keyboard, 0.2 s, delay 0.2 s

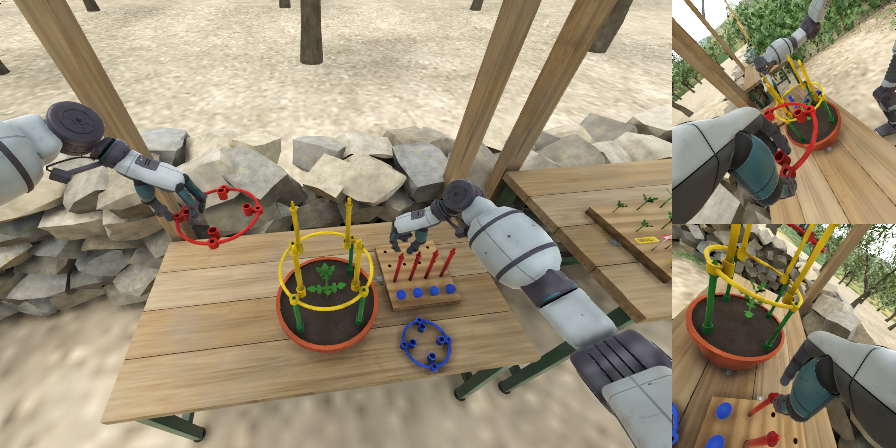R 219 685 556, 0 100 -1, -97 0 25, 7, tips 21 38 153, 23 78 155, 8 54 93. L -387 471 492, 1 100 1, -99 1 -13, 37, tips 22 -28 153, 34 -86 154, 9 -86 154. Head 3 46. Camera 908, 0 72 70, 100 0 0

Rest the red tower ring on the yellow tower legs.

L> d23 r26 s2 e8 x15
